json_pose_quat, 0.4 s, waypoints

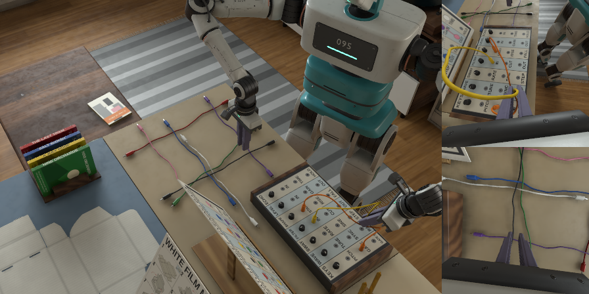R 370 -191 60, 0 0 -100, -32 -95 0, 17. L 424 293 103, -3 -50 -87, -100 6 0, 11. Base. Camera 1320 452 1325, -53 -41 -75, -62 79 0
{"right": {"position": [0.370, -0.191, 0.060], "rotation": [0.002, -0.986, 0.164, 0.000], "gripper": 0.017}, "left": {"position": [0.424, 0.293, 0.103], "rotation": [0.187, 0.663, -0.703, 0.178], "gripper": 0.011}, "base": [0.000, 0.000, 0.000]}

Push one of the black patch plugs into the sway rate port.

{"left": {"position": [0.425, 0.293, 0.100], "rotation": [0.187, 0.663, -0.702, 0.178], "gripper": 0.000}}
